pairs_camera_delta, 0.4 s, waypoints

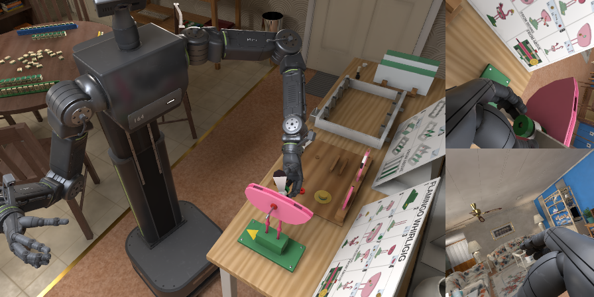R -349 182 689, 98 14 13, 6 40 -91, 81, tips 13 -10 103, 18 89 104, 3 90 105, -11 90 102, -24 88 86. L 182 116 959, -56 58 -59, -46 -81 -36, 34, tips 13 -16 104, 20 -63 105, 6 -63 105, -9 -34 56, -18 -33 50. Base. Camera 981, -4 -71 -70

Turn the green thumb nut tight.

R: position x=+0 y=+0 z=+0 rotation rx=-0.1 ry=+0.0 rz=+0.0 | L: position x=+3 y=+0 z=+1 rotation rx=+9.2 ry=-8.5 rz=+8.1 grip=+1 thumb thumb_x=+0 thumb_y=+0 thumb_z=+0 middle middle_x=+0 middle_y=+0 middle_z=+1 ring ring_x=+0 ring_y=+0 ring_z=+0 little little_x=+0 little_y=+0 little_z=+0 | base forward=+0 left=-1 turn_left=+0.0
